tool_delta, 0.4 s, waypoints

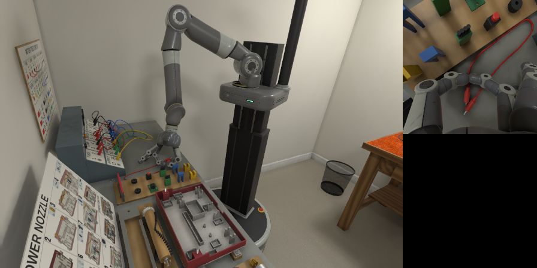R -144 596 877, -14 94 -32, -98 -9 16, 0, tips 0 -13 158, 30 113 166, 0 6 161, -30 114 166. Base. Camera 609, 3 43 90, 100 -6 0

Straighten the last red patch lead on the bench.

R501496473491498526501t500504498i500487508m500492495r500488507 B500500500
